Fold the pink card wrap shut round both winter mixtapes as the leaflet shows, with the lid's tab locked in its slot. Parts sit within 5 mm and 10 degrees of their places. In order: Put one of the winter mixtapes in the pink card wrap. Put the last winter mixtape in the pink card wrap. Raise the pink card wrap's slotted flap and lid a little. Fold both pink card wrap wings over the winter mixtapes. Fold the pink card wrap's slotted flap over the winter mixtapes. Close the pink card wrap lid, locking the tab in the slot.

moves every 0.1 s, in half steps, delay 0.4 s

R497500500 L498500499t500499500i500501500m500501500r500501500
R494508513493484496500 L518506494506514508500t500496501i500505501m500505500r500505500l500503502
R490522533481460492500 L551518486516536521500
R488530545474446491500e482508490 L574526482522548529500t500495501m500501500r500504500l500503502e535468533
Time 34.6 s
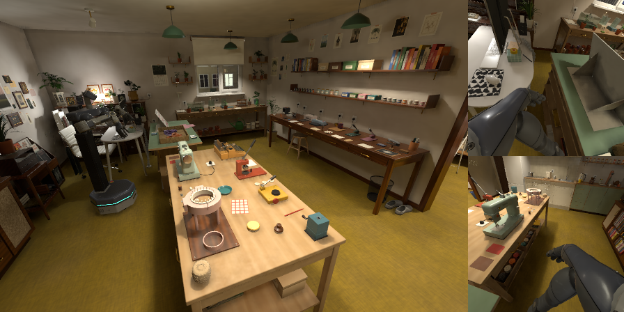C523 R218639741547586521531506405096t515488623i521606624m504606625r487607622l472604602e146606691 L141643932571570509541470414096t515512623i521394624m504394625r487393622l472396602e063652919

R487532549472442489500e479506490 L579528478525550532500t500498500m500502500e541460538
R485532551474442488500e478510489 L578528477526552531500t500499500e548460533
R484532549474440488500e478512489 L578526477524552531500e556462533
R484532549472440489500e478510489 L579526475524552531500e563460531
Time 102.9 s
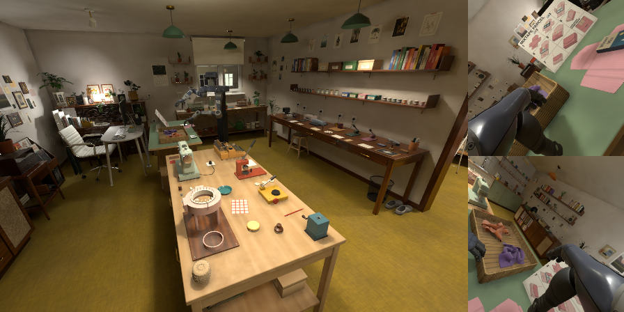C523 R292617999480591463457458420096t515488623i521606624m504606625r487607622l472604602e318565999 L331674943476596485595526514086t515504624i521403625m504403626r487402622l472402606e446635940

L547494380495486485500e511458457
L547494380488500477500e507438440
L547494380487504475500e500434442
L546492382488504477500
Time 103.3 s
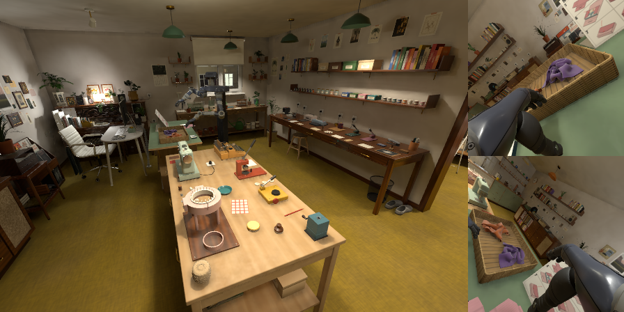C523 R292617999480591463457458420096t515488623i521606624m504606625r487607622l472604602e318565999 L342674916481597486584524549086t515504624i521403625m504403626r487402622l472402606e453636942

L546492382490504475500
L546492382490504475500
L545492383487504475500e475446468
L536492409489502482500e477460478
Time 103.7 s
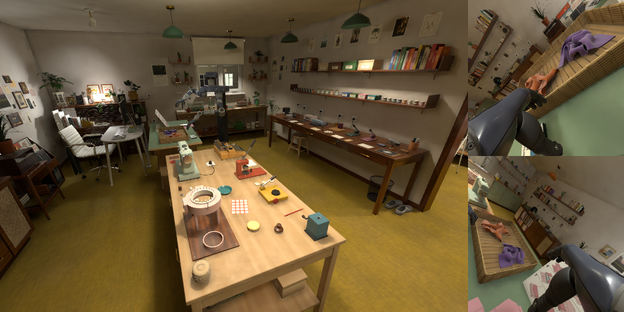C523 R292617999480591463457458420096t515488623i521606624m504606625r487607622l472604602e318565999 L353673888498597478588512546086t515504624i521403625m504403626r487402622l472402606e454623930

L517494459495502493500
hold
hold
hold
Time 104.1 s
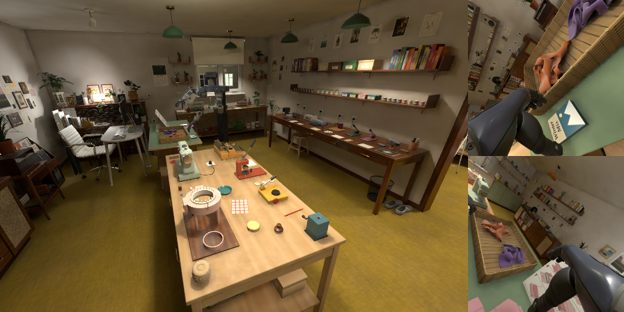C523 R292617999480591463457458420096t515488623i521606624m504606625r487607622l472604602e318565999 L362671863514594470590500543086t515504624i521403625m504403626r487402622l472402606e449611923

hold
hold
L500502503
L502502504
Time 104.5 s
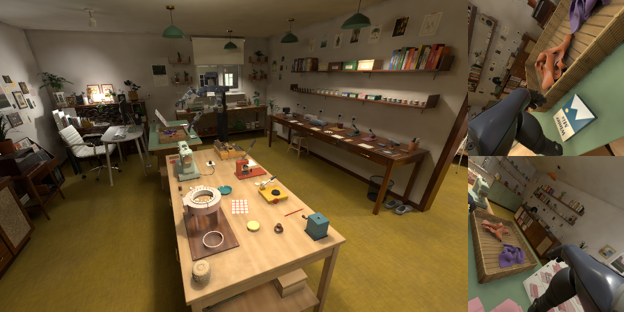C523 R292617999480591463457458420096t515488623i521606624m504606625r487607622l472604602e318565999 L363671863514594469590500543086t515504624i521403625m504403626r487402622l472402606e449611923

hold
hold
hold
L502544501
L500584503
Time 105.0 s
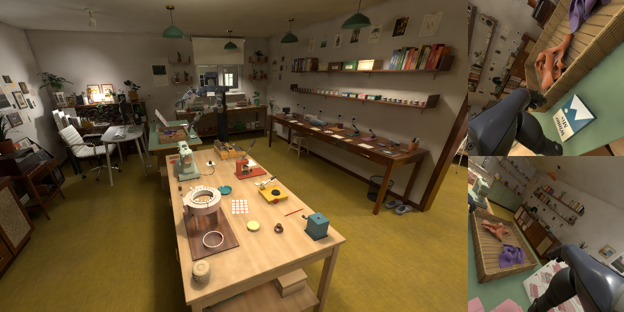C523 R292617999480591463457458420096t515488623i521606624m504606625r487607622l472604602e318565999 L363672863514594469590500543086t515504624i521403625m504403626r487402622l472402606e449611923

L502580504
L503552503e484514507
L503530503
L502518501
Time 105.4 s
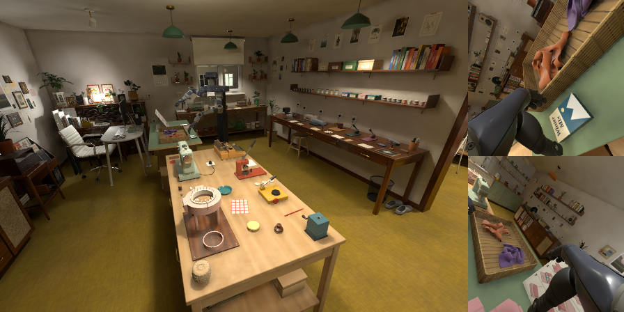C523 R292617999480591463457458420096t515488623i521606624m504606625r487607622l472604602e318565999 L363681863514594470590500543086t515504624i521403625m504402626r487402622l472402606e447616925

L502508501
hold
hold
L502500501t500495500i500505500m500503499r500504500l500503501
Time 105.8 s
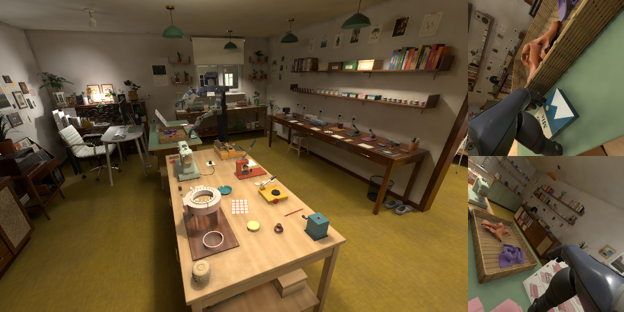C523 R292617999480591463457458420096t515488623i521606624m504606625r487607622l472604602e318565999 L363690863514594469590500543086t515504624i521403625m504402626r487402622l472402606e444618926

Lt500488500i500512500m500511499r500512500l501509504
L503502503t499488500i500513500m500512500r500512500
L503502503t499490500i501512500m500512500r500511500l500510502
Lt500497500i501503500m499500500r500504500l500505501
Lt501490500i500504501m500501500r500501500l500502500
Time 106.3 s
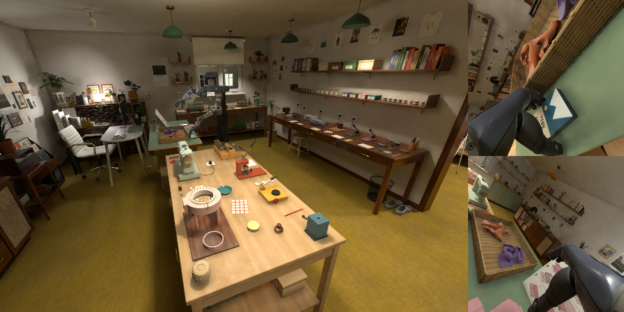C523 R292617999480591463457458420096t515488623i521606624m504606625r487607622l472604602e318565999 L363690863514594469590500543077t516499625i520406625m504406625r488407622l472406607e444618926

Lt501482500i500507501m500502500
Lt500483499
Lt500483499i500511500m500506499r500502500l500502500
Lm500507499r500503500
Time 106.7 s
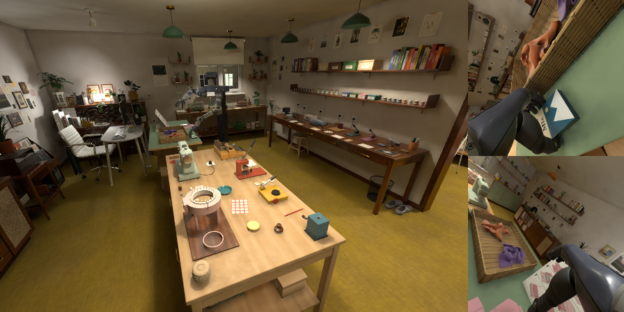C523 R292617999480591463457458420096t515488623i521606624m504606625r487607622l472604602e318565999 L363690863514594469590501543067t515494624i521412625m504412625r487416622l472414609e444618926

Ll500501500
Lr500502500
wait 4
L503498500
L504468501
L502432501
L502412501
L503416503
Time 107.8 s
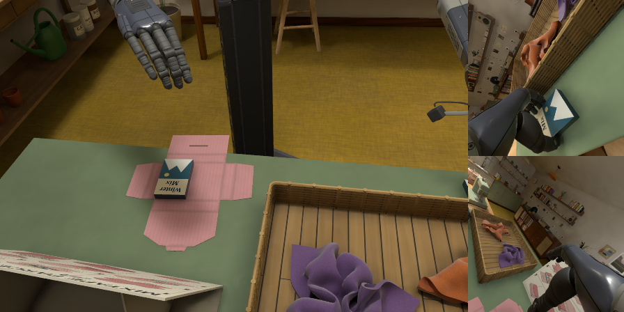C544 R463585391521591463545458421096t515488623i521606624m504606625r487607622l472604602e378534475 L617659378534594495512501599065t516492625i520412625m504412625r487417622l473416609e607587481

L499448504e514474498
hold
hold
hold
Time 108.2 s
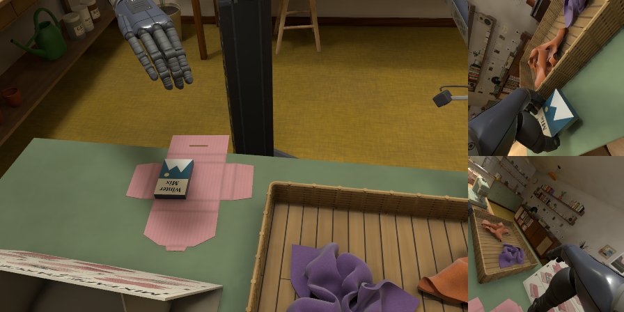C544 R463585391521591463545458421096t515488623i521606624m504606625r487607622l472604602e378534475 L618644379534594496512500599065t516492625i521412625m504412625r487417622l473416609e612582484

L447498518500512500500
L395498537500524500500
L378500544500528498500e500518524
L380500542500526500500e500514516
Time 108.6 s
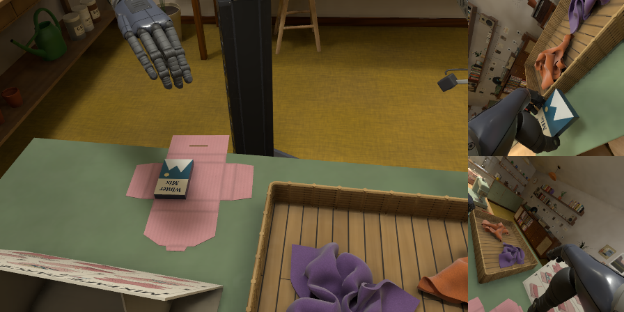C544 R463585391521591463545458421096t515488623i521606624m504606625r487607622l472604602e378534475 L618641379534594496512500599065t516492625i521412625m504412625r487417622l473416609e613580483

L378500542500528500500e495516509
L380502542500528500500e491516505
L381502541502528502500e488514496
L383500541502528500500e487516490
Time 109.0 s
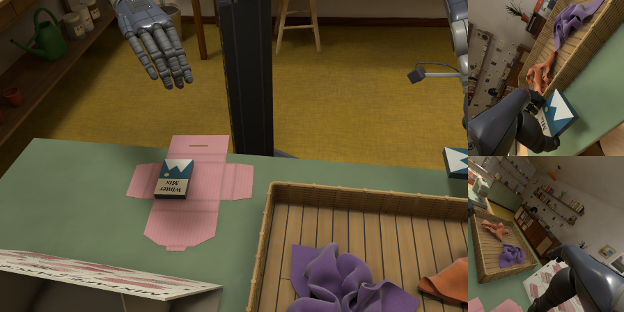C544 R463585391521591463545458421096t515488623i521606624m504606625r487607622l472604602e378534475 L596641385533594490528500596065t515492625i521412625m504412625r487417622l473416609e613584489

L382500543500528500500e484516483
L380500542500528502500e481514479
L380500542500528502500e476514472
L383502541500528500500e471514465
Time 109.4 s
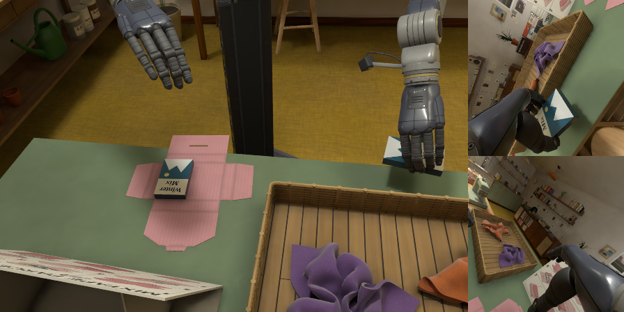C544 R463586391521591463545458421096t515488623i521606624m504606625r487607622l472604602e378534475 L570641394530594484548500588065t515492625i521412625m504412625r487417622l473416609e611588489

L383502535502526500500e464512456
L383500527502528500500e457506447
L382502516500536500500e457496437
L382502504500544502500e454482428
